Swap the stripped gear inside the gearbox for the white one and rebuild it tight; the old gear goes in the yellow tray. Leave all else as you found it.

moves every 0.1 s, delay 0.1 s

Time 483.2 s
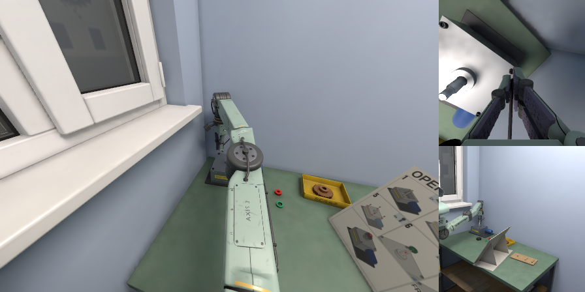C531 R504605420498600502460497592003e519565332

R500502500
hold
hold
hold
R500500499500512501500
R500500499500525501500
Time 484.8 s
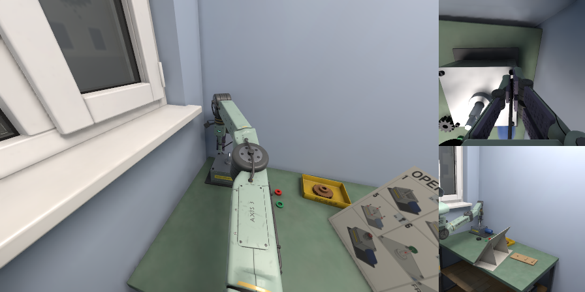C531 R504606419498600502524499597003e522565331

R499500498499529501500
R500500500500512500500
R500500500
R500500500500500500500
R500500500500498500500
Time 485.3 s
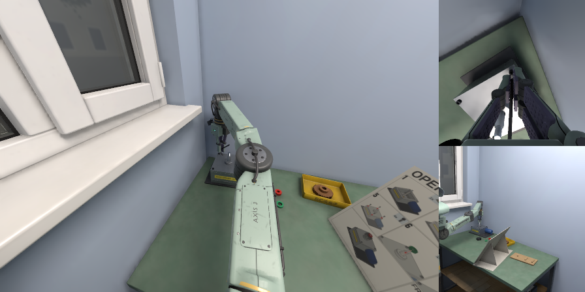C531 R504606418498600502569500572003e525565331

R500500500500493500500
R500500501500487500500
R500500501500490500500
R500500500
hold
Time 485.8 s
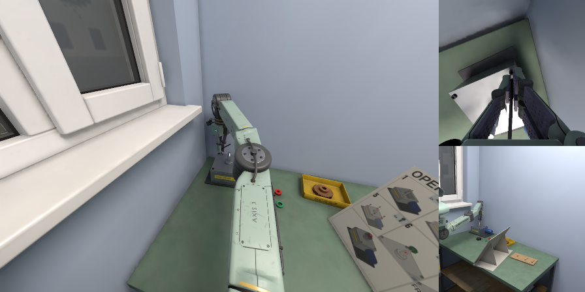C531 R504606419497600502559500580003e524565331

hold
R500497500
R500494500
R500492500500498500500
R500494500500494500500
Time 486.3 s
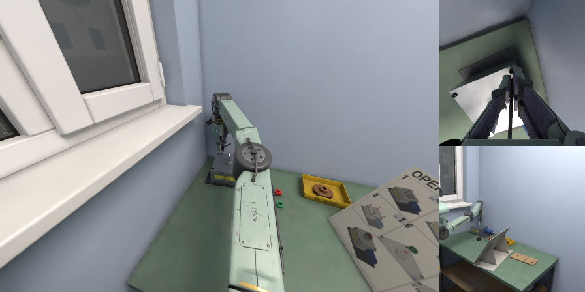C531 R504605418498600502559500581003e523564331

R500496501500485499500
R500499502501475499500
R500500502501463499500
R500501502501455499500
R500501502501455499500
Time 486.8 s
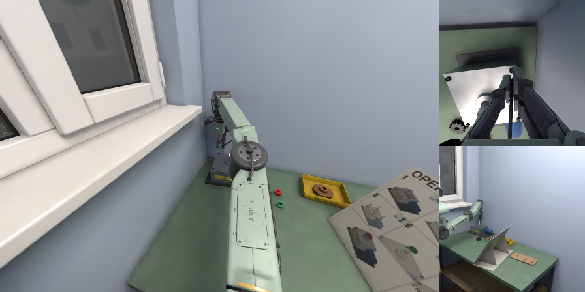C531 R504603419498600502535499594003e521564331

R500501502501459499500
R500501502501468499500
R500501501501478500500
R500501500500488500500
R500500500
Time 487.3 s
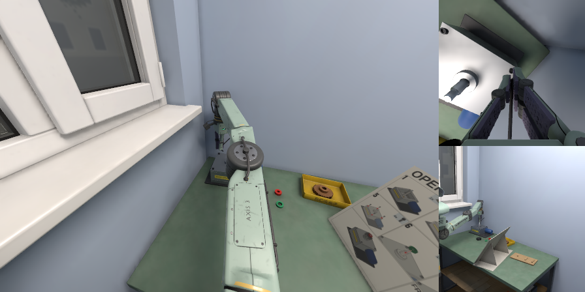C531 R504604420498600503463497593003e519564332

hold
hold
R500501500
R500502500
R500503500
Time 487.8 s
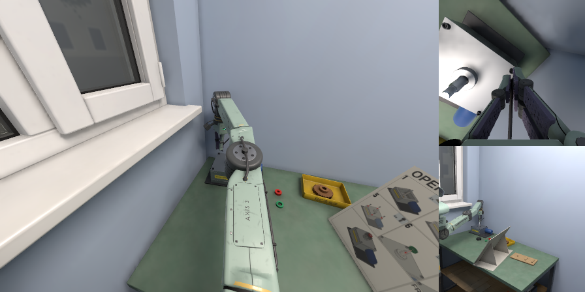C531 R504604420498600502460497592003e518564332

R500504500
R500504500
R500503500
R501502500
hold
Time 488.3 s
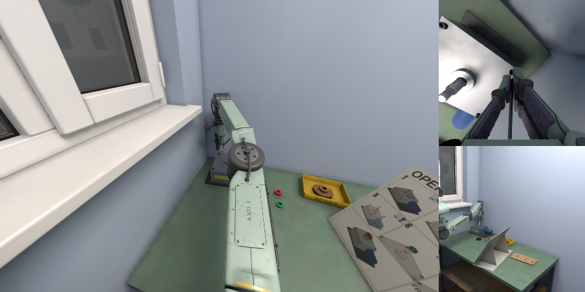C531 R504605420498600502460497592003e520565332

hold
hold
R499500500500512500500
R500500499500525500500
R500499498499532501500
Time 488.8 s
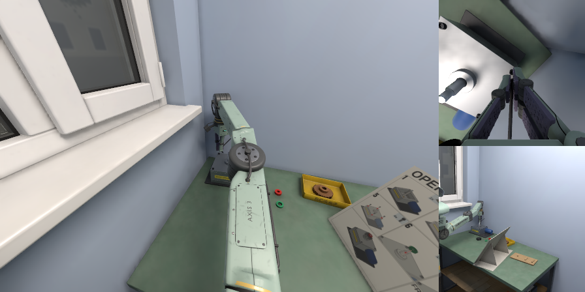C531 R504606420498600502465497594003e520565332

R501499498499530501500
R500500499500519500500
R500500500500507500500
R500500500
hold
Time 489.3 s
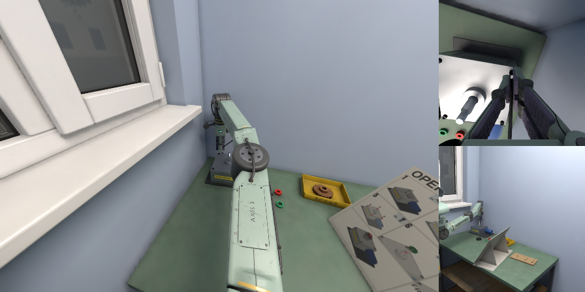C531 R504606419498600502505498600003e522565331

R500500500500503500500
R500500499500519500500
R500500498499538500500
R500500497499547501500
R498500498499546501500
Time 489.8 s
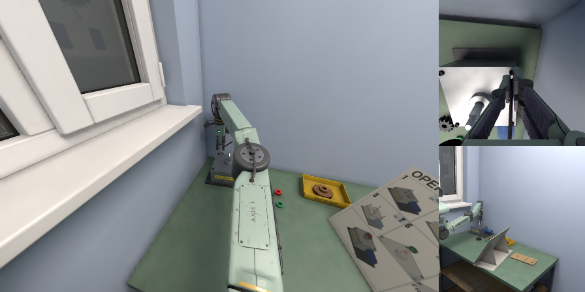C531 R504606419498600502531498595003e523565331

R499500499499530501500
hold
hold
hold
R500500500500493500500
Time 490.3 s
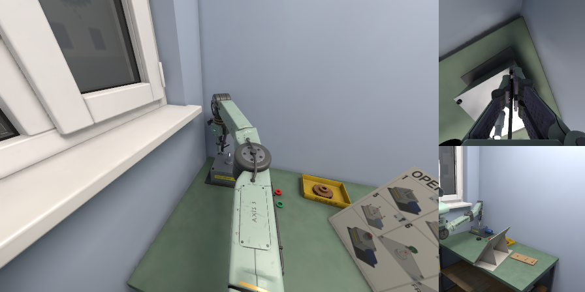C531 R504606418498600502569500572003e524565331

R500500500501487500500
R500500500501489500500
hold
hold
R500497500
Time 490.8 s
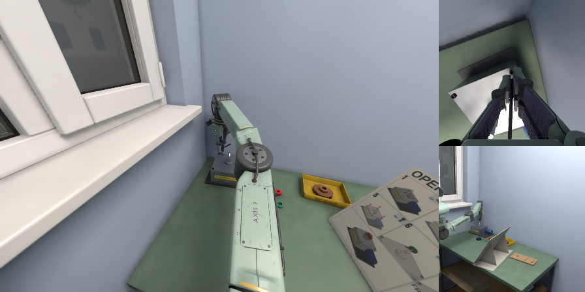C531 R504606418498600502559499581003e525565331

R500493500
R500492500500498499500
R500494501500495499500
R500497501500486500500
R500499501500475500500
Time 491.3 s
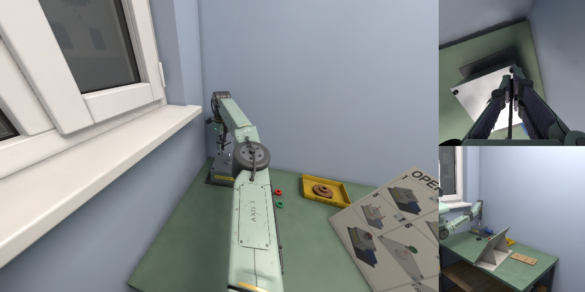C531 R504603418498600502557499582003e522563331

R500500502501462499500
R500501503501454499500
R500501502501455499500
R500501502501459499500
R501501501501467499500
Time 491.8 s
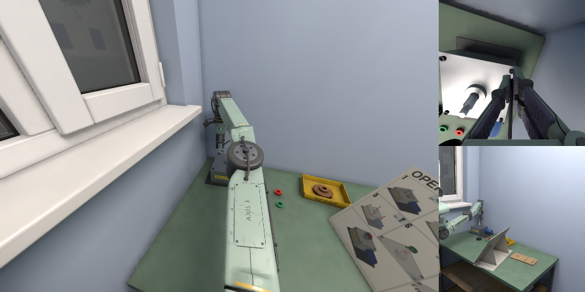C531 R504603420497600502495498600003e519564332

R500501501501477500500
R500500501501488500500
R500500500
hold
hold
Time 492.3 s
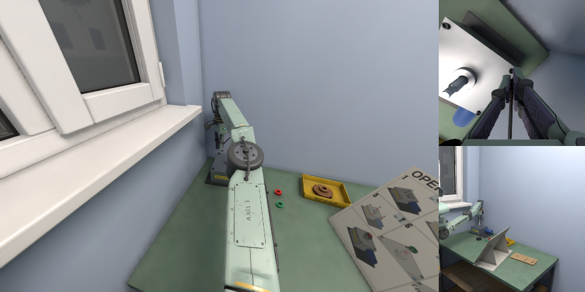C531 R504604420497600503459497591003e519564332

R500501500499500500500
R500503500
R500504500
R500504500
R500503500
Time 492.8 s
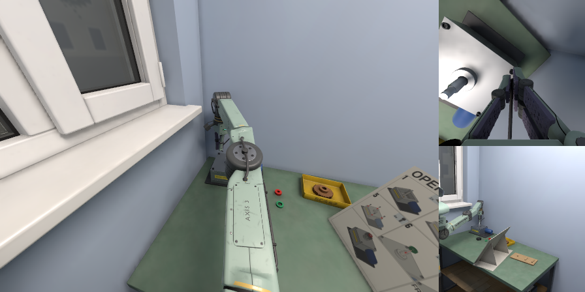C531 R504604420497600502459497591003e518564332

R500503500
R500502500
hold
hold
R501500499500513500500
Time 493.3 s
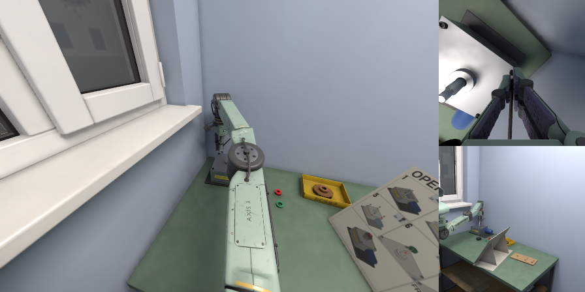C531 R504606420498600502459497591003e519565332

R501500499499526501500
R501500498499531501500
R499500498499529501500
R500500499500518500500
R500500500
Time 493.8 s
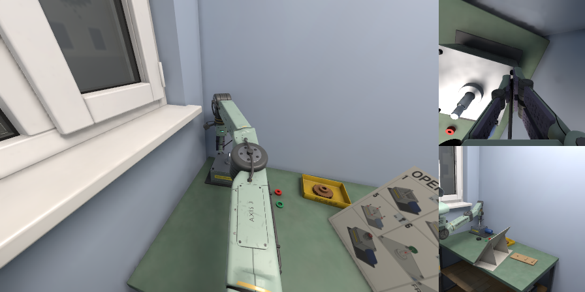C531 R504606419497600502498498600003e522565332

R500500500500501500500
hold
R500500500500503500500
R500500499499517500500
R500500498499530501500
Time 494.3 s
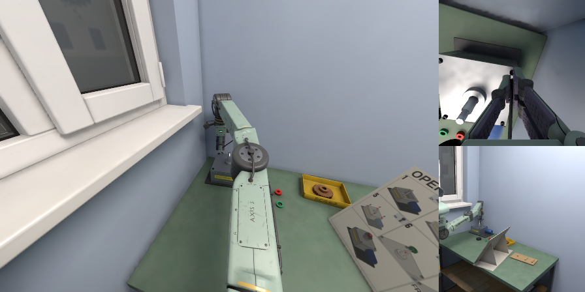C531 R504606419497600502506498600003e522565331

R499500499500525501500
hold
hold
hold
R500500499499511500500
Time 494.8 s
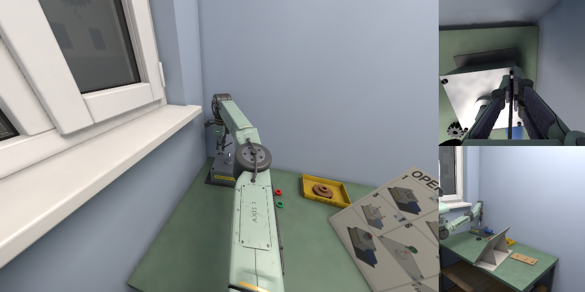C531 R504606419497600502535499594003e524565331

R500500499499523500500
R499500499499528501500e503504500
R499500499499526501500
R500500499500516500500
R500500500500506500500
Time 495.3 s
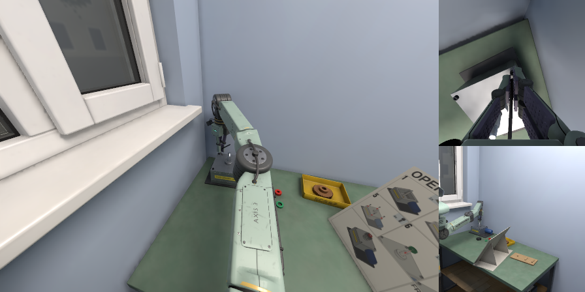C531 R503606418497600502562501579003e524566331

R500500500500501500500
R500500500
R500500500500499500500
R501500500500493500500
R501500500500487500500
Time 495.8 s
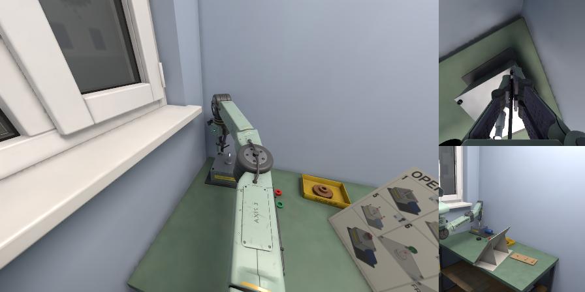C531 R503606418497600502569501573003e525566331

R500500501500489499500
hold
R500500500
hold
hold
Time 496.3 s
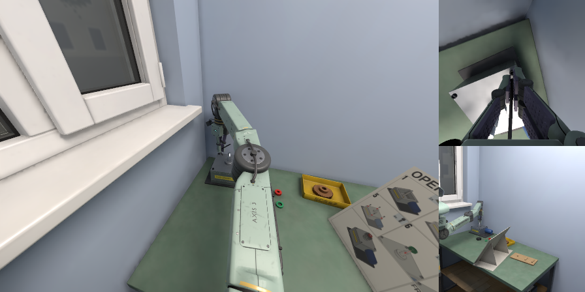C531 R504606419497600502559500581003e523566331

R499497500
R499494500
R500492500501498500500
R500494500501495500500
R501497501500486500500
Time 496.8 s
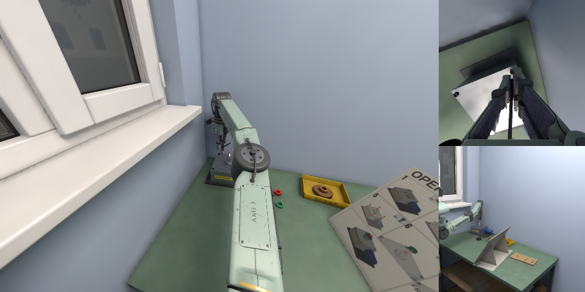C531 R503604418497600502559500581003e523565331

R500499501500474500500
R500501502501462499500
R500501502501455499500
R500501502501454499500
R499501502501458499500
